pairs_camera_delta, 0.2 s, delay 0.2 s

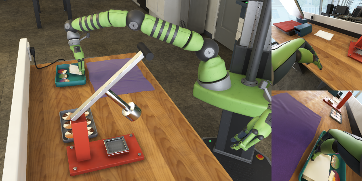R -308 -113 1588, 0 78 62, 30 59 -75, 8, tips 16 24 147, 15 60 143, 6 34 82. L 324 168 906, -53 58 62, 39 -48 79, 6, tips 17 -26 146, 15 -61 144, 6 -34 83. Camera 1634, 0 -85 -52

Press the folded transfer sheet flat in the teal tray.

R: position x=+0 y=+5 z=+4 rotation rx=+0.1 ry=+0.1 rz=-0.1 grip=+7 thumb thumb_x=-3 thumb_y=-6 thumb_z=+0 index index_x=-1 index_y=+3 index_z=+1 middle middle_x=+0 middle_y=+0 middle_z=-1 | L: position x=+0 y=+0 z=+0 grip=-1 thumb thumb_x=-1 thumb_y=+6 thumb_z=-2 index index_x=+0 index_y=+0 index_z=+0 middle middle_x=+0 middle_y=+0 middle_z=+0
